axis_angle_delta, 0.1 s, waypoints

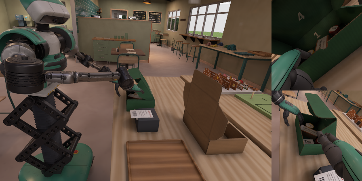R 501 -179 940, -14 21 -97, 53 84 11, 29, tips 55 104 74, 27 143 97, 4 153 102, -17 145 98, -40 122 85. L 482 125 832, 25 -2 -97, -97 7 -25, 49, tips 15 -15 124, 21 -79 125, 4 -79 125, -12 -80 122, -28 -82 109. Base. Camera 495 -936 1315, 6 92 -39, 100 -5 5

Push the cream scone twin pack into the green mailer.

right position: 0.0 0.0 0.0; gripper: 3.0; thumb: 0.0 0.0 0.0; index: 0.1 0.0 0.0; middle: 0.0 0.0 0.0; little: 0.0 0.0 0.0
left position: 0.0 0.0 -0.6; rotation: -0.15 -0.97 -0.21 0.6; gripper: 5.0; thumb: 0.0 0.0 0.0; index: 0.0 -0.1 0.0; middle: 0.0 0.0 0.0; ring: 0.0 0.0 0.0; little: 0.0 0.0 0.0
base: 0.0 0.0 0.0
